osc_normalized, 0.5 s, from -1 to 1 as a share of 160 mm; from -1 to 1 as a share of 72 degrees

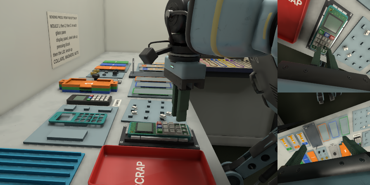R 409 -139 322, 0 0 -100, 0 100 0, 110. L 374 321 57, 0 0 -100, 35 -94 0, 18. Base. Camera 399 785 250, 14 -94 -31, -99 -15 2

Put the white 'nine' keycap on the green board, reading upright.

[0.000, 0.000, 0.000, 0.000, 0.000, 0.000, -1.00, 0.051, -0.260, 0.029, 0.001, -0.002, 0.741, 0.68, 0.000, 0.000, 0.000]
